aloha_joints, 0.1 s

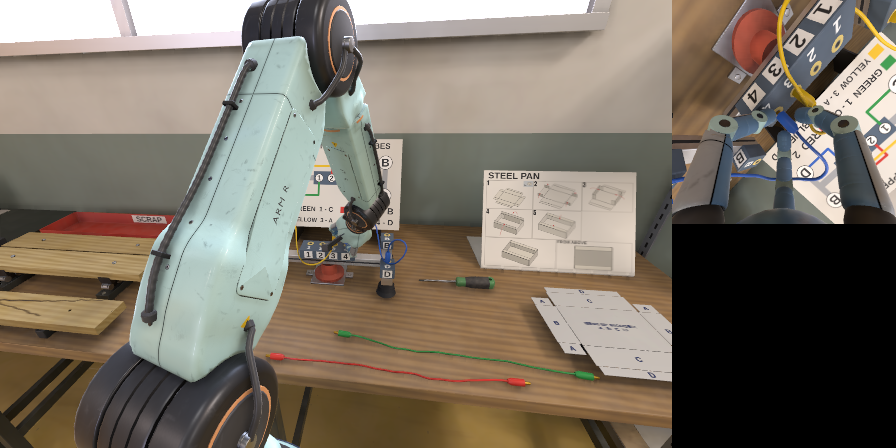R joints 17 32 113 106 27 -133, 594 -72 130, 65 24 -72, 69 21 69, 26, tips 0 -19 146, 19 12 146, -18 11 147. Torso joints 316. Base. Camera -146 -159 578, 87 14 -47, 14 -99 -3
[0.293, 0.565, 1.980, 1.853, 0.467, -2.329, 0.18, 0.000, -0.019, 0.146, 0.019, 0.012, 0.146, -0.018, 0.011, 0.147, 0.316, 0.000, 0.000, 0.000]

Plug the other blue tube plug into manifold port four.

[0.252, 0.544, 1.914, 1.436, 0.352, -1.826, 0.22, 0.000, -0.025, 0.148, 0.020, 0.013, 0.147, -0.019, 0.011, 0.147, 0.316, 0.000, 0.000, 0.000]
